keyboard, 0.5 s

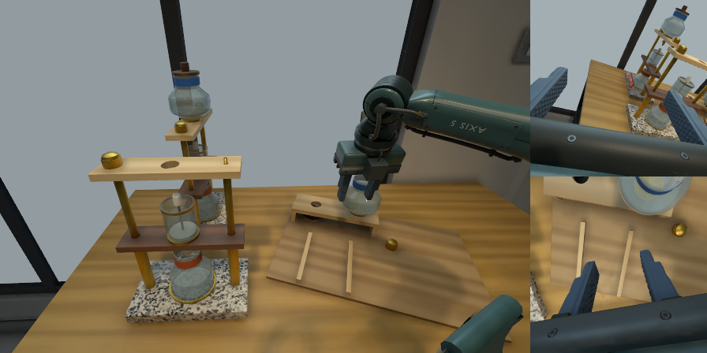R 189 290 458, -1 97 22, 100 -1 8, 48. L -417 194 106, 8 7 99, 98 -16 -7, 110. Base. Head -28 29. Camera 463, 0 48 88, 100 0 0

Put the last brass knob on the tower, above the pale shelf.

R> d93 f75 w10 k12 e2
